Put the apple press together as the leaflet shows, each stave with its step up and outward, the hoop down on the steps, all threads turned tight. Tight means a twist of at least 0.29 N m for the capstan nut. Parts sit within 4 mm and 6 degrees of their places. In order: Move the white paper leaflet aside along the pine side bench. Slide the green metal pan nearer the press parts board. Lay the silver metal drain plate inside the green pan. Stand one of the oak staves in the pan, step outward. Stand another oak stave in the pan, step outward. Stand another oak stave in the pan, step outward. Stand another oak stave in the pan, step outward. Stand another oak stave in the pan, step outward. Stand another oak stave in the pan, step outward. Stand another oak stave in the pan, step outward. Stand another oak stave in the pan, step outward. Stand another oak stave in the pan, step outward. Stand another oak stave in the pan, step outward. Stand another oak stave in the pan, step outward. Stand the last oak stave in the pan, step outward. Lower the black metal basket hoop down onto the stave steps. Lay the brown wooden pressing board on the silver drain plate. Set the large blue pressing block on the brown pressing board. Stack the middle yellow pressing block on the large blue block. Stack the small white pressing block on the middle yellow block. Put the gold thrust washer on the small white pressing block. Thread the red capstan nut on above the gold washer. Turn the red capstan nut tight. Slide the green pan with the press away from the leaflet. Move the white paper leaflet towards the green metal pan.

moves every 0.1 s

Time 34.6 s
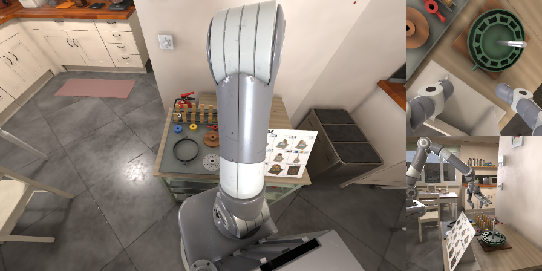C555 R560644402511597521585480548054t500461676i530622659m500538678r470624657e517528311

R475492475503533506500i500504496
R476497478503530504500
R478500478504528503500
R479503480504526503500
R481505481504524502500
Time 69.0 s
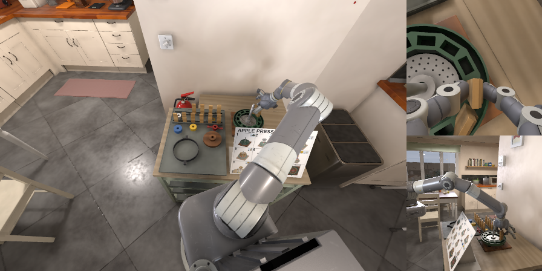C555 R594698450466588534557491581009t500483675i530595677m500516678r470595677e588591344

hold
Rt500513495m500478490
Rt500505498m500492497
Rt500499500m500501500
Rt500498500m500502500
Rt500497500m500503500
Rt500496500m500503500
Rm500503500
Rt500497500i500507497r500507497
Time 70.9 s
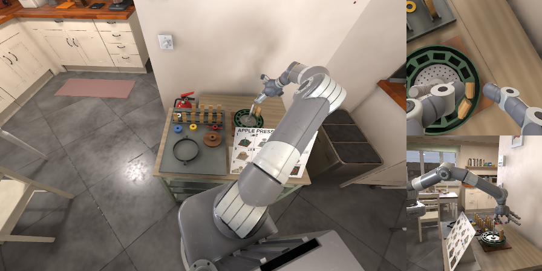C555 R592670450467588534557490582022t500476676i530624658m500522678r470623658e584574339

R455461493495492494500t500499500m500501500
R440483492494489492500
R435502491494488490500
R436515491494488490500
R437520490494488490500m500501500
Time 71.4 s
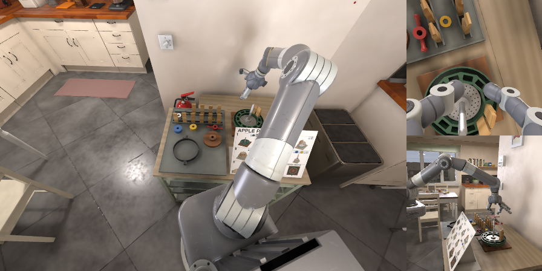C555 R562663445476595519539491592024t500475676i530624658m500522678r470625657e566559341

R438525490495488490500
R439529491496488490500e466500514
R442533491497489490500
R444535491498490491500t500499500
R448534491498490491500
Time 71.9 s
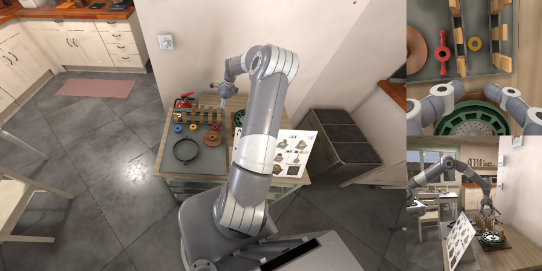C555 R529680440491599509517493598025t500475676i530624658m500523678r470625657e546560349

R455530492499491492500
R468522495500494494500
R480513496500496496500
R492505498
hold
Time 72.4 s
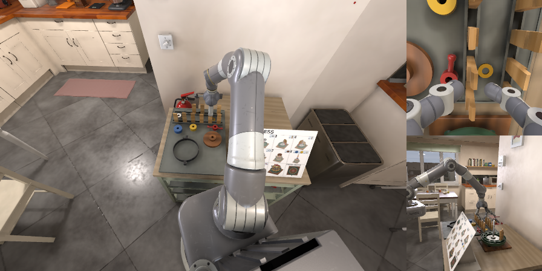C555 R514690437501600507505493600025t500474676i530624658m500523678r470625657e533564354

R500500500
hold
hold
hold
R501508500
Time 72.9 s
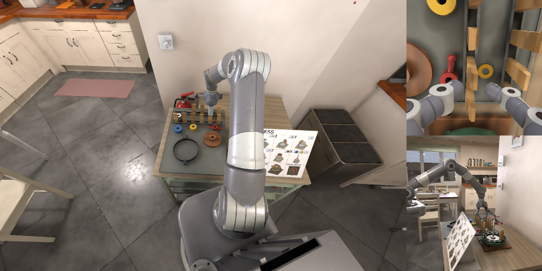C555 R514690437500600507505493600025t500474676i530624658m500523678r470625657e533564354

R500517500t500501500m500498500
R499528500m500499500
R500533500500500500500
R500530499
R500520500
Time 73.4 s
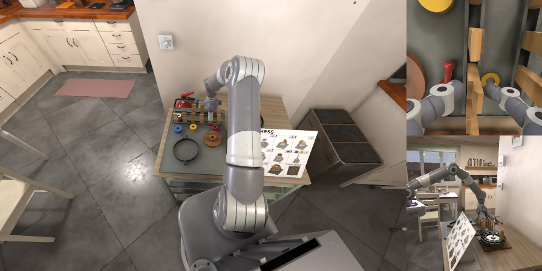C555 R514704437500600507506493600024t500475676i530624658m500522678r470625657e533572359

R500510500
hold
hold
Rt500504500m500496500
Rt500505500m500495500
